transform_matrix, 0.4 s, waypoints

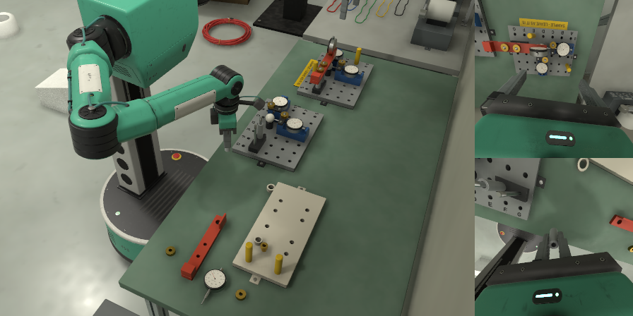R 471 -165 124, 0 0 -100, 60 -80 0, 17. L 551 502 273, 0 0 -100, 0 100 0, 110. Base. Camera 1019 -974 1028, -38 60 -71, 85 53 0
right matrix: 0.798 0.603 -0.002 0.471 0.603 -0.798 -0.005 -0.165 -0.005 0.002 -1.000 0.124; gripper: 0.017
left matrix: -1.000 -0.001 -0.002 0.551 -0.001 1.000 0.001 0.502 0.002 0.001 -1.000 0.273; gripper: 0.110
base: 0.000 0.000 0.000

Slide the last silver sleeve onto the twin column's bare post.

right matrix: 0.624 0.782 -0.001 0.502 0.782 -0.624 0.006 -0.057 0.004 -0.005 -1.000 0.167; gripper: 0.008
left matrix: -1.000 -0.001 -0.002 0.551 -0.001 1.000 -0.001 0.502 0.002 -0.001 -1.000 0.272
